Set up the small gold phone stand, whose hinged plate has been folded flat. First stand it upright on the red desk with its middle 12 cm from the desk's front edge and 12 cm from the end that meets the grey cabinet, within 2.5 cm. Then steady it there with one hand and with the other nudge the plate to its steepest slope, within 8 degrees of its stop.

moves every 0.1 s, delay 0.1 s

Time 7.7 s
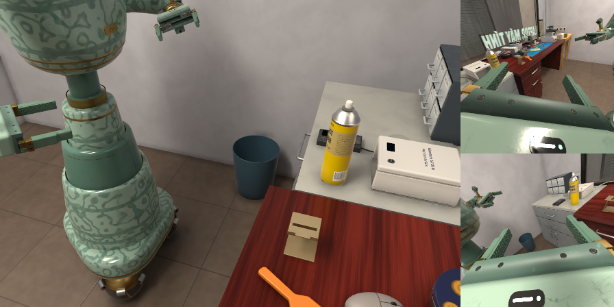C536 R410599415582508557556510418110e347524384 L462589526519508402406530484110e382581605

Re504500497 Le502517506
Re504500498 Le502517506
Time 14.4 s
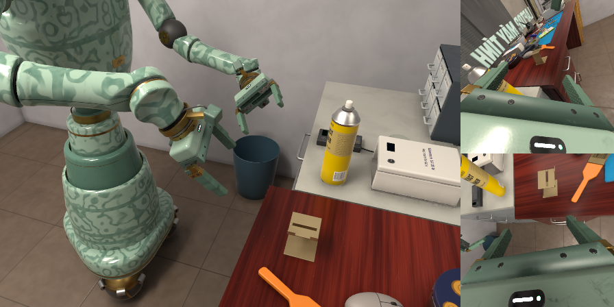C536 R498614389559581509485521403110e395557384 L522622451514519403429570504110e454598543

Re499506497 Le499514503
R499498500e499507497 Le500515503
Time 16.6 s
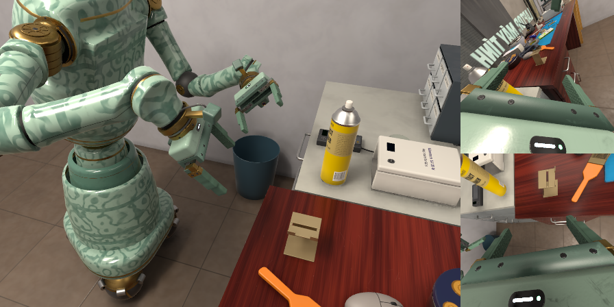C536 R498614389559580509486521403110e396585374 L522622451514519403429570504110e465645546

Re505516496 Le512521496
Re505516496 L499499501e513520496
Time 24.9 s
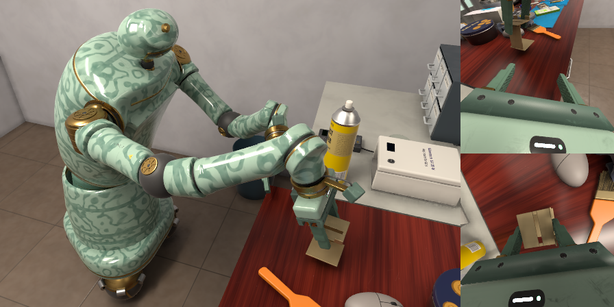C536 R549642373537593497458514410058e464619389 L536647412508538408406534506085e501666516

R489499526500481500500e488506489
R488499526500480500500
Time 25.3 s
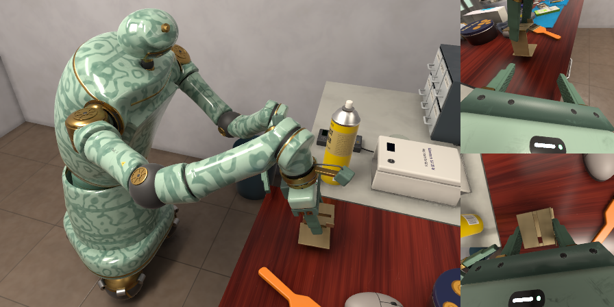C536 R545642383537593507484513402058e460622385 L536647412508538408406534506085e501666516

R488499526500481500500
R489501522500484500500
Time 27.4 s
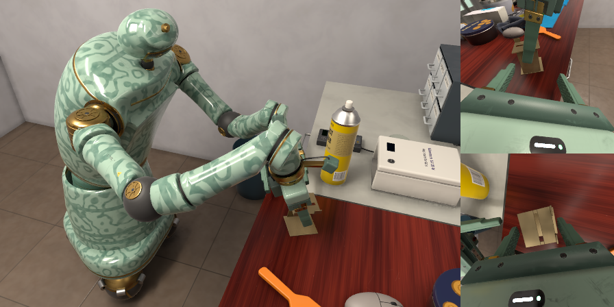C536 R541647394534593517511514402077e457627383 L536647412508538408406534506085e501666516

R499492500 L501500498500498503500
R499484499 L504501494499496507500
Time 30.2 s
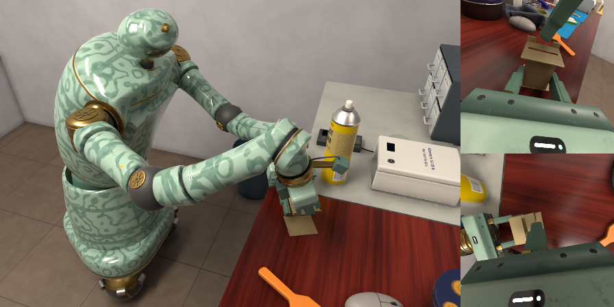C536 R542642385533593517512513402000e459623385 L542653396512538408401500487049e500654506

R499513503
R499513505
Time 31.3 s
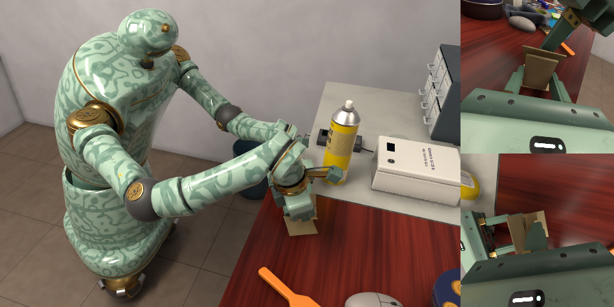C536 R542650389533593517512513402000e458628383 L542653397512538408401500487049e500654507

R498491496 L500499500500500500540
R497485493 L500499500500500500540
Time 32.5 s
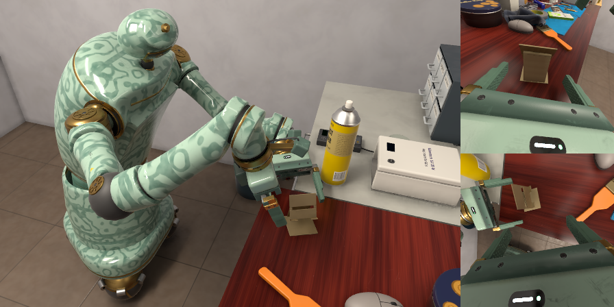C536 R521627381533593517512514402110e443617375 L540650404513538408402516493110e502660513

L485490520502506486500
L479490518502506486500
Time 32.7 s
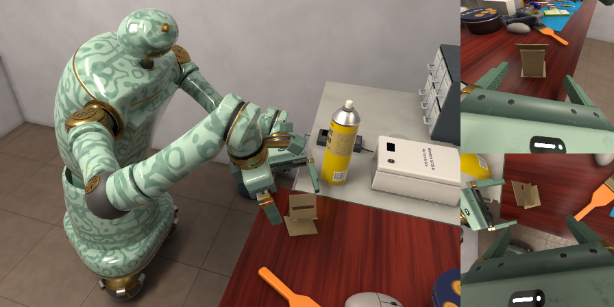C536 R520627381533593517512514402110e443617375 L537648408513538408403526497110e503663516

R499499500 L475490518502507485500
L473490517502507485500
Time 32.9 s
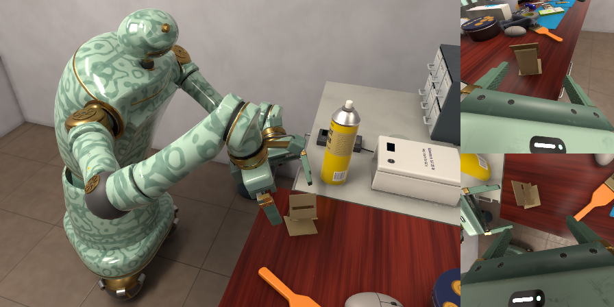C536 R520627381533593517512514402110e443617375 L532646412513538408407536502110e504666519

L475491515502506486500
L482494510501504490500
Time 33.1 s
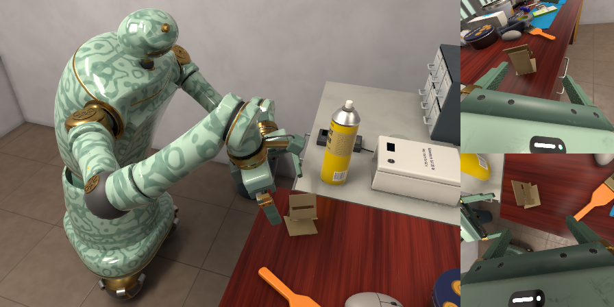C536 R520627381533593517512514402110e443617375 L527644415513538408411545506110e504667521

L490496505501503495500e504500506
L496498502
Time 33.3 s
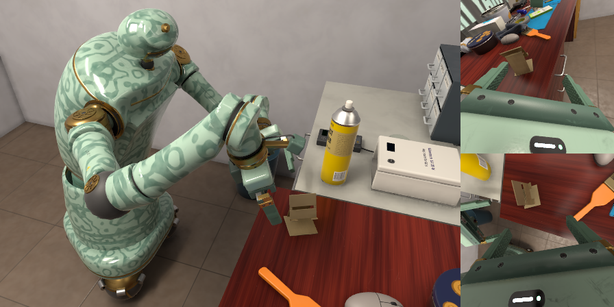C536 R520627381533593517512514402110e443617375 L525643416513538408413549508110e505668522

hold
hold
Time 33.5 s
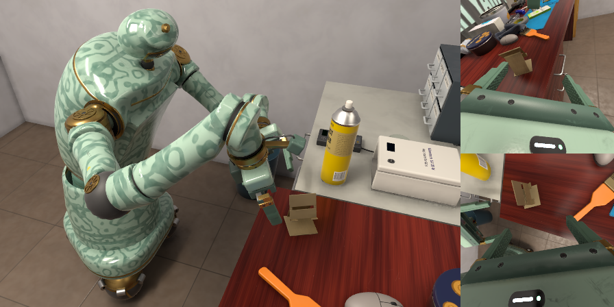C536 R520627381533593517512514402110e443617375 L525643417512538408413549509110e505667522

hold
hold
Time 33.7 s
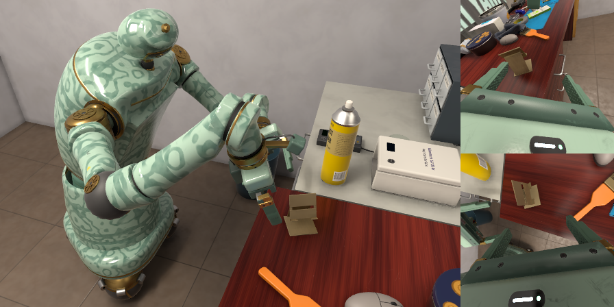C536 R520627381533593517512514402110e443617375 L525643417512538408413549509110e505667522

hold
hold
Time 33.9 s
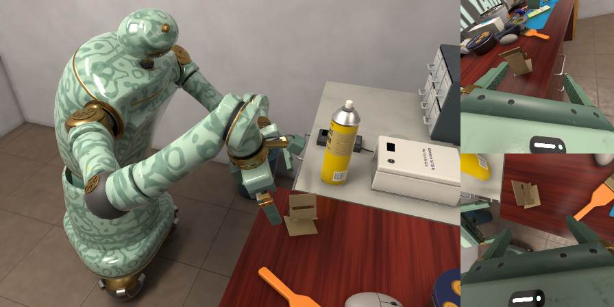C536 R520627381533593517512514402110e443617375 L525643417512538408413549509110e505667522

hold
hold
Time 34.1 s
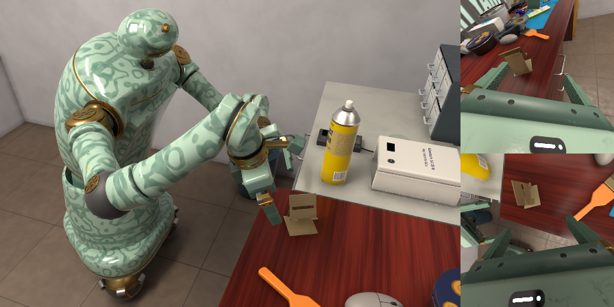C536 R520627381533593517512514402110e443617375 L525643417512538408413549509110e505667522

done
